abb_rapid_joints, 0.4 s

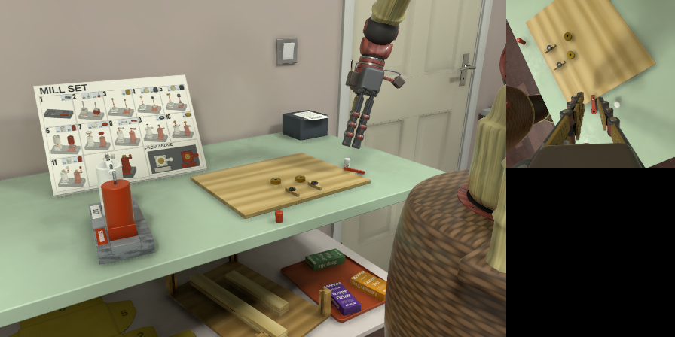R joints 30 12 49 75 19 54 -100, 538 -210 957, 1 30 -95, 83 -53 -15, 28. Torso joints 269. Camera -176 615 1253, 77 -55 -33, -59 -81 -2
MoveAbsJ [30.3,11.8,48.7,75.5,19.3,53.7,-99.6], vmax, fine, tool0;
g_MoveTo 28.0;
Set_torso [268.8];

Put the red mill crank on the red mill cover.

MoveAbsJ [31.1,13.9,49.6,74.3,19.8,52.2,-104.1], vmax, fine, tool0;
